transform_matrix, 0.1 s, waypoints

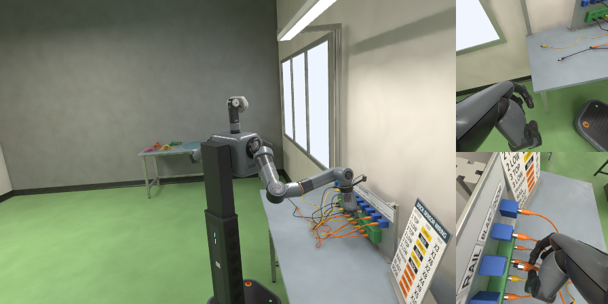R 292 -643 172, 57 12 -81, -70 -44 -56, 1, tips 17 32 108, 25 55 109, 6 45 63, -14 43 56. L 381 412 195, -38 -16 -91, -89 35 31, 13, tips 18 -26 108, 26 -67 108, 6 -44 75, -13 -41 67. Base. Camera -991 -1385 849, 56 80 -22, 80 -59 -9
right matrix: 0.420 -0.705 0.572 0.292 -0.892 -0.436 0.118 -0.643 0.167 -0.559 -0.812 0.172; gripper: 0.001; thumb: 0.017 0.032 0.108; index: 0.025 0.055 0.109; middle: 0.006 0.045 0.063; ring: -0.014 0.043 0.056
left matrix: -0.265 -0.885 -0.382 0.381 -0.924 0.346 -0.161 0.412 0.275 0.311 -0.910 0.195; gripper: 0.013; thumb: 0.018 -0.026 0.108; index: 0.026 -0.067 0.108; middle: 0.006 -0.044 0.075; ring: -0.013 -0.041 0.067
base: 0.000 0.000 0.000

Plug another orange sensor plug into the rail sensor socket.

right matrix: 0.436 -0.699 0.566 0.294 -0.885 -0.447 0.131 -0.644 0.162 -0.558 -0.814 0.171; gripper: 0.000; thumb: 0.019 0.039 0.105; index: 0.024 0.048 0.105; middle: 0.006 0.045 0.064; ring: -0.013 0.041 0.058
left matrix: -0.265 -0.885 -0.383 0.381 -0.924 0.346 -0.161 0.412 0.275 0.311 -0.910 0.195; thumb: 0.017 -0.026 0.107; index: 0.026 -0.067 0.109; middle: 0.006 -0.043 0.074; ring: -0.013 -0.040 0.066
